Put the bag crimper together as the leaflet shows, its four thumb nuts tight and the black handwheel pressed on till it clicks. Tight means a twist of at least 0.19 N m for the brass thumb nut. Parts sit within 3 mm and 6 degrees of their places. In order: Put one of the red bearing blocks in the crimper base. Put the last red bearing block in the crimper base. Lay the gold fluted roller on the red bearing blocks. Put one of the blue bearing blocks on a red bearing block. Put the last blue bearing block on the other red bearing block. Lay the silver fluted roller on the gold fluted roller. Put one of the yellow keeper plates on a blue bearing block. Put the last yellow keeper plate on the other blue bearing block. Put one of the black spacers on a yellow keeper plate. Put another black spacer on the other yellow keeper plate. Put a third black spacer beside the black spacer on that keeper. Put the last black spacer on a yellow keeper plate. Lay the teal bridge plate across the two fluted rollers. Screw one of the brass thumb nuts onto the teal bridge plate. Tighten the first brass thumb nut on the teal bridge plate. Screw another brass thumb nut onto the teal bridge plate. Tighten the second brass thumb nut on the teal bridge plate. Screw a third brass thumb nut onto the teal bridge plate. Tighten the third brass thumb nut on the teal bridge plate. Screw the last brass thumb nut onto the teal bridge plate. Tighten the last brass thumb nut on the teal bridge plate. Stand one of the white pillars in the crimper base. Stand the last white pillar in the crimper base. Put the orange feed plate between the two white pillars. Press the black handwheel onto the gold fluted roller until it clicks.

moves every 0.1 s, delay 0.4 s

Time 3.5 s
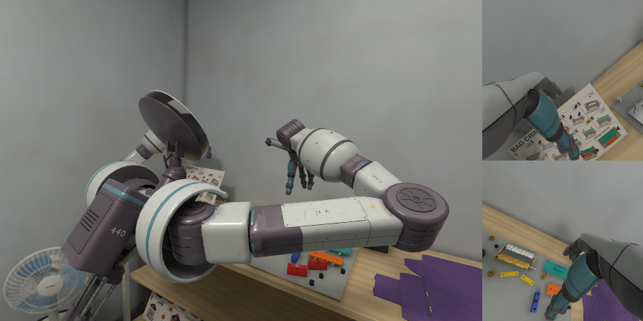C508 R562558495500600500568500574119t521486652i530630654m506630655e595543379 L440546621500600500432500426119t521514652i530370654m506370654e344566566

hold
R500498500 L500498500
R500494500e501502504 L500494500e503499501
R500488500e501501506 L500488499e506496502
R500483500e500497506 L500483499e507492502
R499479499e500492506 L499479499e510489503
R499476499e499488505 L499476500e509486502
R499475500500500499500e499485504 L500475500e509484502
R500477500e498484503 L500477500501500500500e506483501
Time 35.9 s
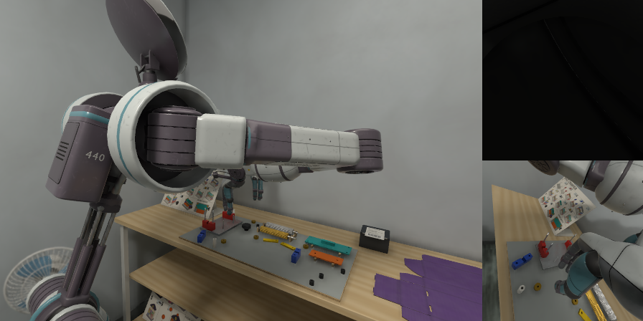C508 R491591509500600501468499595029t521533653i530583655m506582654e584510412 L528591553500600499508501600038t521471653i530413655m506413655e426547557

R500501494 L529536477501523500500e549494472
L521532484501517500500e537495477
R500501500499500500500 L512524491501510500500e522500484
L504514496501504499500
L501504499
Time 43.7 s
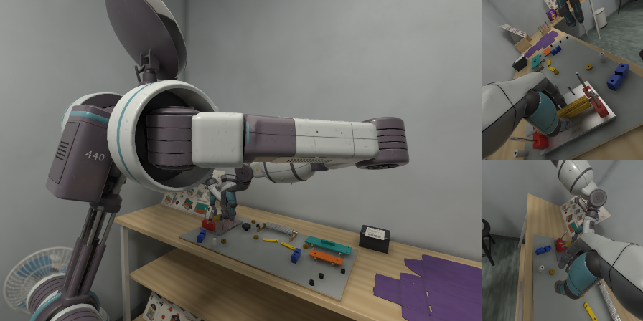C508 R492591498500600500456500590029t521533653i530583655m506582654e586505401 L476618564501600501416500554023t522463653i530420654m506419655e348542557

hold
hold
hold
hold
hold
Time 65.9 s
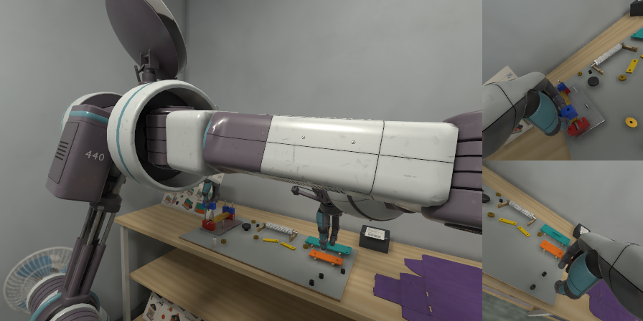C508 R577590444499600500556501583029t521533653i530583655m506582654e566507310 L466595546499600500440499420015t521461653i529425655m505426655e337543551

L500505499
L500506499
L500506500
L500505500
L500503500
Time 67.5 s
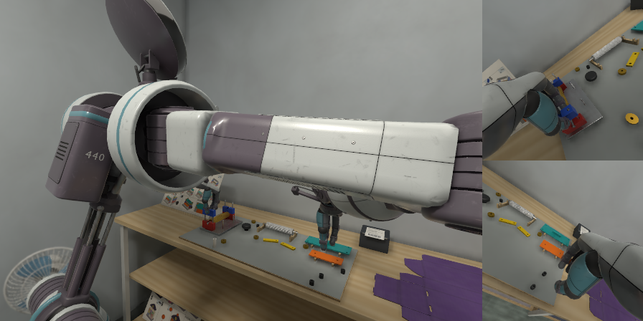C508 R577591444499600500556501583029t521533653i530583655m506582654e566508310 L466606546499600500440499420015t521461653i529425655m505426655e337547549

L500502500
hold
hold
Lt500491497i500506498m500503499
Lt500501500i500501500m500501500
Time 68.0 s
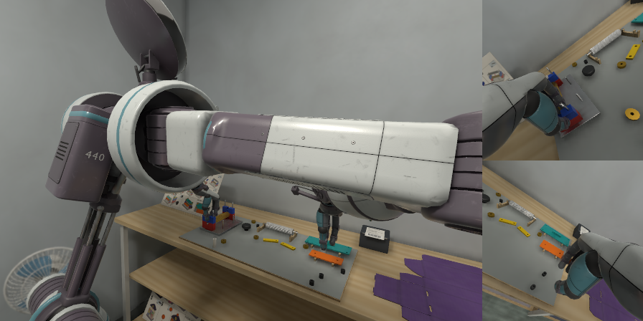C508 R577590444500600500556500583029t521533653i530583655m506582654e566508310 L466612546499600500440499420014t521461653i529425655m505426654e336549548

Li500499500m500499500
hold
Lt500500499i500499500m500499500
Lt500501500i500499500m500499500
Lt500505500i500494500m500494500
Lt500506500i500492499m500491499
Lt500504500i500495500m500493500
L500500500t500501500m500497500
L500493500t500499500
L500480500
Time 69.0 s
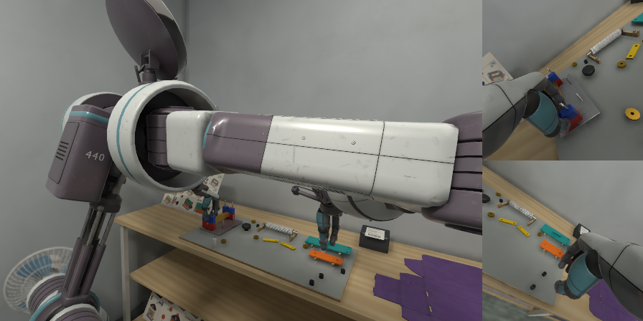C508 R577590444499600500556501583029t521533653i530583655m506582654e566508310 L466613546499600500440499420027t521467653i529419654m505420654e336549548

L500464500
L501453500e502482508
L511456500500500500500e514490511
L528470502e533508513
L543489502500499500500e549524512
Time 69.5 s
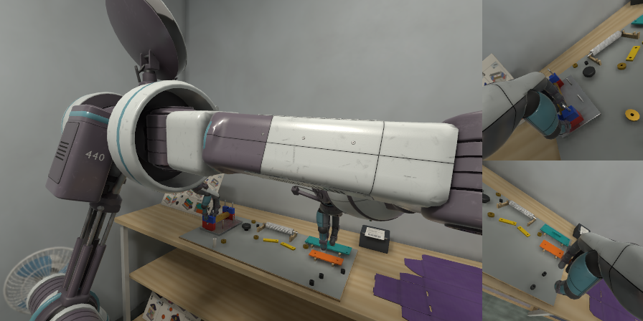C508 R577590444500600500556501583029t521533653i530583655m506582654e566508310 L466605546499600500440500420030t521467653i529417655m505417654e336546549

L552502503e556529509
L554510503e558528506
L552514502500499500500e556526503
L552513502e554522500
L552513502501499500500e553519498
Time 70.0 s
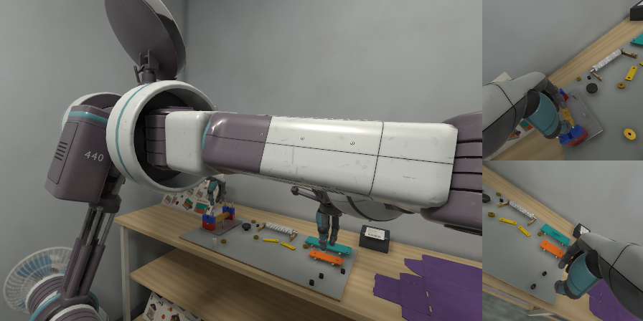C508 R577590444500600500556501583029t521533653i530583655m506582654e566507310 L478592547500600500441500419030t521467653i529417655m505417654e354551555

L553513502501499500500e552517496
L553514502501499499500e551515495
L553513503501499499500e549512494
L552514503501499499500e548510492
L552513503501499499500e548508490
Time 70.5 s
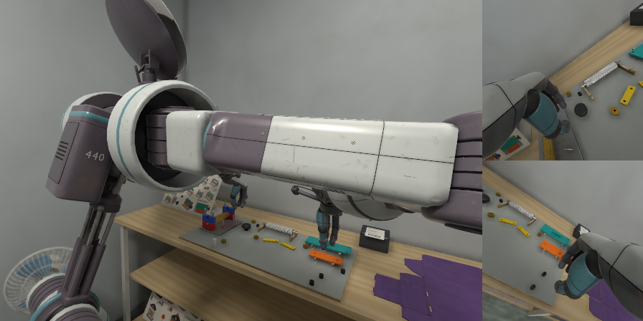C508 R577590444500600500556501583029t521533653i530583655m506582654e566507310 L506598548499600500442499418030t521467653i529417655m505417654e383562556

L552513502501499499500e547506489
L552514502501499499500e547505487
L552515503501499499500e546504486
L544517503e538504486
L529519502501499498500e524505488
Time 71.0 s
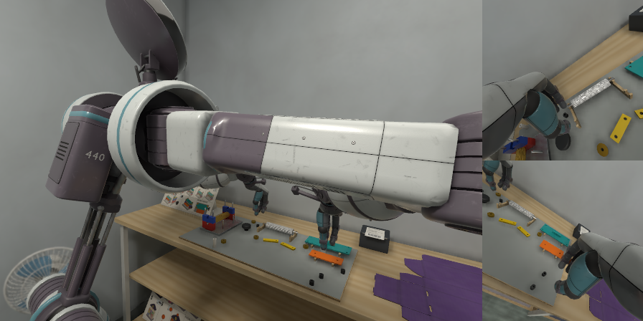C508 R577590444500600500556501583029t521533653i530583655m506582654e566508310 L534605550499600500444499417030t521467653i529417655m505417654e409567552

L515514502501499498500
L504509501
L500503501
hold
hold
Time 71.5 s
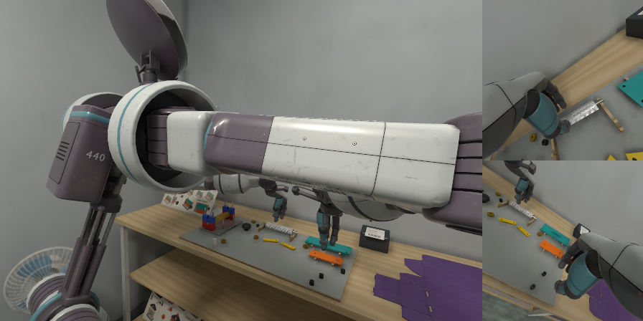C508 R577590444499600500556501583029t521533653i530583655m506582654e566507310 L555613551499600500445500416030t521467653i529417655m505417654e426568546

Lt500504500i501496500m501496500
Lt500507500i501493500m501493500
hold
Li500496500m500496500
hold
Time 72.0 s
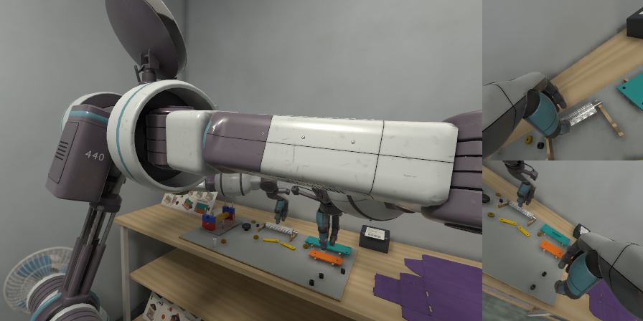C508 R577590444499600500556501583029t521533653i530583655m506582654e566507310 L556614551500600501446501416030t521467653i529417655m505417654e426569545

hold
L500503500
L501507499
L501514499499500500500
L501519499
L501520500
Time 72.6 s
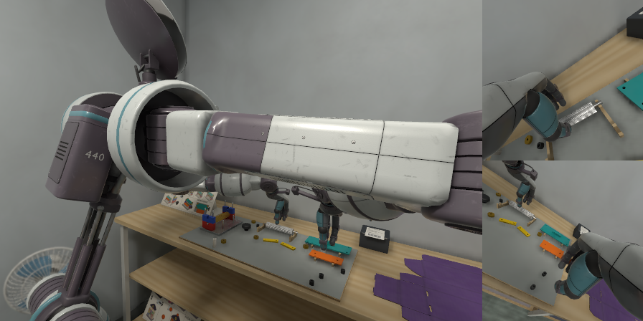C508 R577590444499600500556501583029t521533653i530583655m506582654e566507310 L556615551500600501446501416044t521474653i530410655m506410654e426569545

L500516500
L500510500
hold
hold
hold
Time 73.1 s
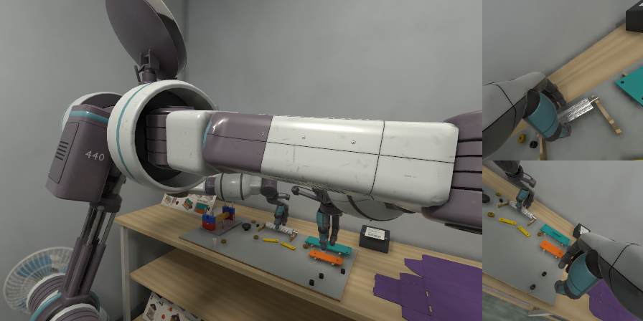C508 R577590444499600500556501583029t521533653i530583655m506582654e566507310 L556623551500600500446500416044t521474653i530410655m506410654e426572543

Lt500496500i500504500m500503500
Lt500495500i500506500m500505500
Lt500495500
Lt500496500i500506500m500505500
Lt500497500i500506500m500505500
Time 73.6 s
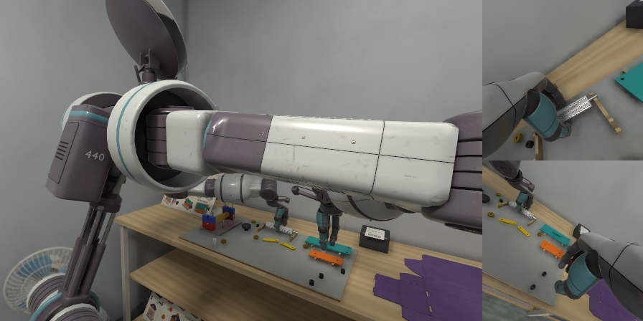C508 R577590444499600500556501583029t521533653i530583655m506582654e566507310 L556624551500600500446500416041t521472653i530412655m506411654e426573543

Lt500497500i500506500m500505500
Lt500497500i500501500m500505500
Lt500496500m500505500
Li500505498m500501499
Lt501486496i499514496m500505497
